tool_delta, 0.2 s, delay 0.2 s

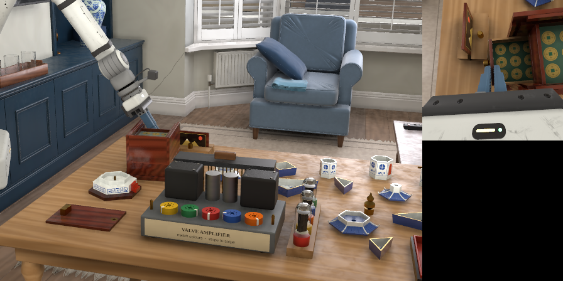R -150 491 1652, 53 84 -7, -13 -1 -99, 5. Base. Camera 568, 1 30 95, 100 -2 0

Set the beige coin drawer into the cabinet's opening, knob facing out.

R500500500500500500511 B500500500
